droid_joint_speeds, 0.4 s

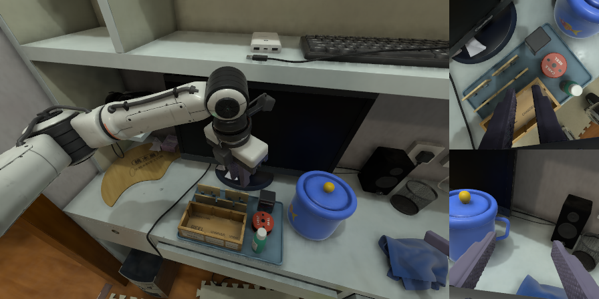R joints -36 35 45 127 86 -52 -35, 418 -392 224, 84 34 -42, 38 -93 0, 81. L joints 78 26 -71 108 73 -99 46, 456 55 231, 20 -9 -98, -51 -86 -2, 24. Torso joints 389. Base. Head 14 42. Camera 151 20 605, 72 18 -67, 24 -97 0

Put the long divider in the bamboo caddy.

[0.00, 0.00, 0.00, 0.00, 0.00, 0.00, -0.01, 0.37, -0.07, 0.15, -0.12, -0.35, 0.15, 0.13, -1.75, 0.82, 0.001, 0.000, 0.000, 0.000, 0.00, 0.00]
